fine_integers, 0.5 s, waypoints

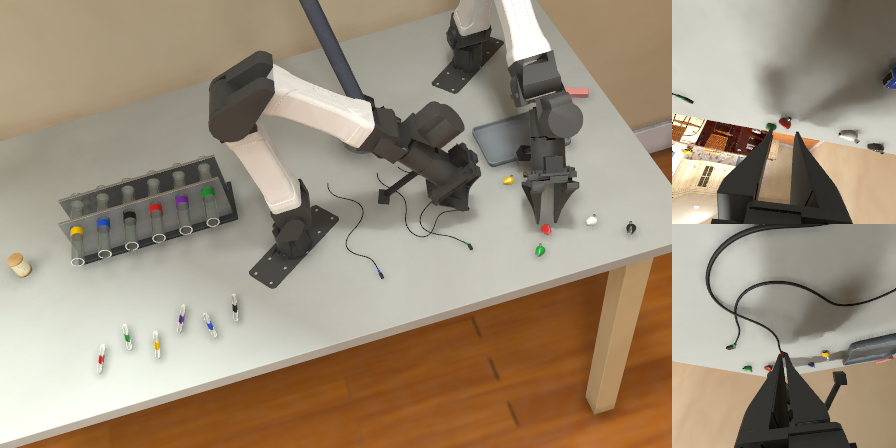R 293 -78 35, 49 41 -77, -66 75 -1, 5. L 433 -17 28, 41 -57 -71, 77 63 -6, 28. Camera 829 -808 1126, -50 40 -77, 76 62 -17
29252,-7757,3550,-8769,23119,2968,498,43282,-1712,2830,10075,22030,-4863,2830

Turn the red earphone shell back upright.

29343,-7832,3618,-9377,22903,3159,12,43428,-1692,2592,10316,21483,-4393,2798
